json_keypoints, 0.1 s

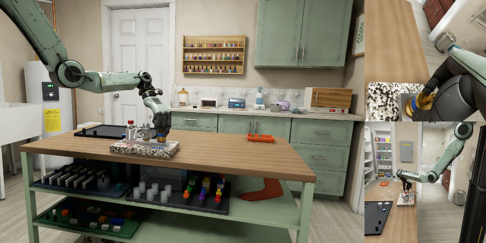R 548 -327 912, 1 0 -100, -46 -89 -1, 16, tips 20 32 149, 20 80 150, 8 54 76, -13 51 68. Base. Camera -402 -769 1143, 93 34 -17, 34 -94 2
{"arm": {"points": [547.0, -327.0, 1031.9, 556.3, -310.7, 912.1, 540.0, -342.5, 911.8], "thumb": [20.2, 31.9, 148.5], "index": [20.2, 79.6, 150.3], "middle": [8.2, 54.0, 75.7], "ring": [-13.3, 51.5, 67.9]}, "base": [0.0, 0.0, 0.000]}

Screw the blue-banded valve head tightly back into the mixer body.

{"arm": {"points": [546.8, -327.0, 1030.8, 554.0, -318.6, 910.9, 540.2, -334.3, 910.8], "thumb": [21.2, 45.8, 145.3], "index": [22.2, 64.1, 145.3], "middle": [8.2, 54.1, 75.6], "ring": [-13.3, 51.6, 67.9]}}
